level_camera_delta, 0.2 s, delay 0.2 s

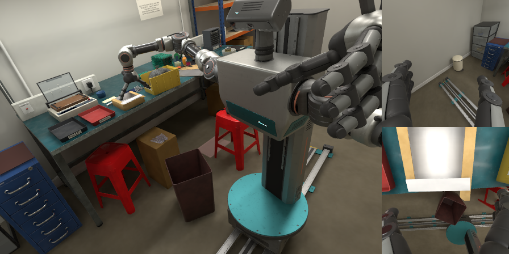R -422 481 1236, -6 100 6, 67 0 74, 126, tips 0 -98 129, 23 98 132, 0 98 132, -23 99 132. L 106 125 246, -91 32 -24, -17 25 95, 126, tips 0 76 145, 23 -74 147, 0 -74 147, -23 -74 147. Base. Camera 1318, -8 53 84, 99 15 0

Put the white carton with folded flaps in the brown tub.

R491499507500501500500t500499498i500502499m500501499r500500499
